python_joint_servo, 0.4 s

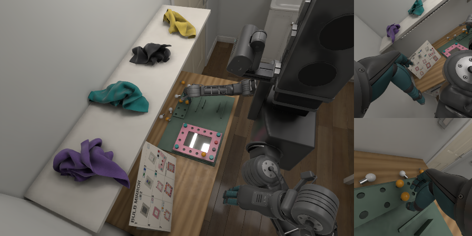R joints 14 26 -26 102 -7 -93 74, 529 -293 82, -1 0 -100, 64 -77 0, 42, tips 15 18 124, 24 75 125, 6 75 125, -10 40 66. L joints 112 134 -24 138 142 -114 22, 71 374 574, 0 0 -100, -100 0 0, 96, tips 15 12 123, 21 -106 124, 4 -106 125, -13 -107 122. Torso joints 661. Base. Camera 159 537 1250, 28 -47 -84, -93 -36 -11
right.servo_j([0.239, 0.447, -0.447, 1.773, -0.116, -1.627, 1.283])
right.gripper.move(0.042)
right.move_thumb(0.015, 0.018, 0.124)
right.move_index(0.024, 0.075, 0.125)
right.move_middle(0.006, 0.075, 0.125)
right.move_ring(-0.010, 0.040, 0.066)
left.servo_j([1.950, 2.335, -0.417, 2.410, 2.478, -1.984, 0.393])
left.gripper.move(0.096)
left.move_thumb(0.015, 0.012, 0.123)
left.move_index(0.021, -0.106, 0.124)
left.move_middle(0.004, -0.106, 0.125)
left.move_ring(-0.013, -0.107, 0.122)
torso.move(0.661)
base.move(0.000, 0.000, 0.000)

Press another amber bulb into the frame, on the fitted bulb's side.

right.servo_j([0.239, 0.443, -0.450, 1.759, -0.123, -1.609, 1.291])
right.gripper.move(0.043)
right.move_thumb(0.015, 0.017, 0.124)
right.move_index(0.023, 0.075, 0.125)
right.move_ring(-0.010, 0.041, 0.066)
